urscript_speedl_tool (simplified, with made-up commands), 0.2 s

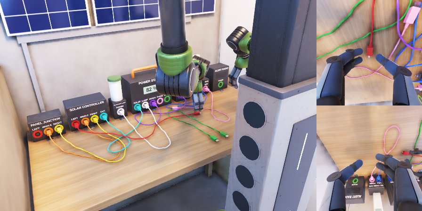R 360 434 1070, -8 99 15, -88 0 -47, 30, tips 0 -24 145, 12 23 147, -12 23 146. L 161 537 1048, 7 100 1, -14 0 99, 30, tips 0 24 145, 12 -23 146, -12 -23 146. Base. Camera 584, -2 45 89, 100 4 0

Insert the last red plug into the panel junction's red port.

right: speedl(in_tool([0.000, 0.000, 0.000, 0.00, 0.00, 0.00]), a=5)
right: rq_move(195)
right: set_thumb([0.000, 0.000, 0.000])
right: set_index([0.000, 0.000, 0.000])
right: set_middle([0.000, 0.000, 0.000])
left: speedl(in_tool([0.008, -0.001, 0.073, -0.01, -0.02, 0.02]), a=5)
left: rq_move(208)
left: set_thumb([0.000, -0.022, 0.003])
left: set_index([0.000, 0.018, 0.000])
left: set_middle([0.000, 0.019, 0.001])
set_base([0.000, 0.000, 0.00])
